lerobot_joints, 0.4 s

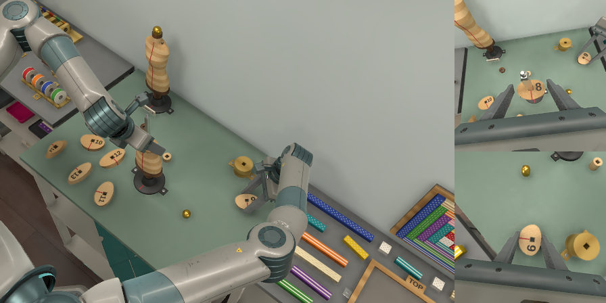R joints 87 33 -105 56 -62 82 -113, 699 -273 17, -25 28 -93, 75 66 0, 53. L joints 102 18 -92 124 -109 93 106, 559 9 211, 51 1 -86, 1 -100 0, 85. Torso joints 659. Base. Camera 51 -503 1199, 52 27 -81, 60 -79 13
{"right_j1.pos": 87.0, "right_j2.pos": 32.6, "right_j3.pos": -105.3, "right_j4.pos": 56.4, "right_j5.pos": -61.5, "right_j6.pos": 82.2, "right_j7.pos": -112.8, "right_grip.pos": 42, "left_j1.pos": 102.2, "left_j2.pos": 18.0, "left_j3.pos": -92.5, "left_j4.pos": 123.7, "left_j5.pos": -109.1, "left_j6.pos": 93.4, "left_j7.pos": 106.2, "left_grip.pos": 66, "t1.pos": 659.1, "forward.pos": 0.0, "left.pos": 0.0, "turn_left.pos": 0.0}

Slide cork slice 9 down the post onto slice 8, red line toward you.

{"right_j1.pos": 88.3, "right_j2.pos": 33.3, "right_j3.pos": -105.1, "right_j4.pos": 57.9, "right_j5.pos": -61.3, "right_j6.pos": 82.9, "right_j7.pos": -111.4, "right_grip.pos": 33, "left_j1.pos": 103.1, "left_j2.pos": 18.0, "left_j3.pos": -91.5, "left_j4.pos": 125.7, "left_j5.pos": -107.6, "left_j6.pos": 94.5, "left_j7.pos": 107.9, "left_grip.pos": 66, "t1.pos": 659.2, "forward.pos": -0.1, "left.pos": -0.1, "turn_left.pos": 0.0}
